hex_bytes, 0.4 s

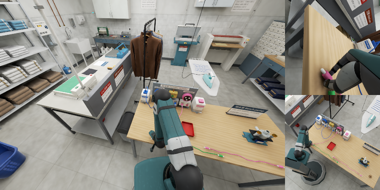R 106 910 377, 23 96 14, -50 -1 87, 4, tips 15 32 124, 16 59 125, 7 44 69. Base. Camera 1726, 0 69 72, 100 0 0

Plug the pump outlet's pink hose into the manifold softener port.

7D382A8178318948D7FFF8007DD80A7F78208118018037CE800800800
